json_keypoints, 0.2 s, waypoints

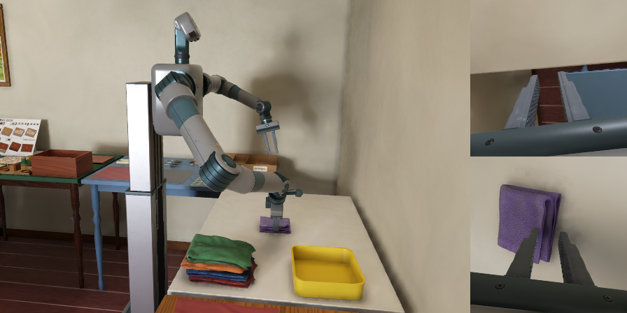R 479 -133 827, 0 52 -86, 0 -86 -52, 33. L 458 464 1012, 25 -21 -95, -97 0 -26, 30. Base. Camera 453 -1702 1472, -9 97 -22, 99 10 2
{"right": {"points": [479.3, -195.0, 929.8, 479.4, -110.3, 840.8, 479.2, -155.2, 813.6]}, "left": {"points": [427.6, 488.6, 1125.0, 433.7, 463.7, 1005.1, 482.3, 463.9, 1018.0]}, "base": [0.0, 0.0, 0.000]}

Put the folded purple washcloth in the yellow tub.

{"right": {"points": [478.5, -207.6, 937.6, 479.1, -124.4, 846.5, 479.0, -174.7, 818.7]}, "left": {"points": [427.6, 488.7, 1124.9, 433.7, 463.7, 1005.0, 482.3, 463.9, 1018.0]}, "base": [0.0, -0.1, 0.000]}
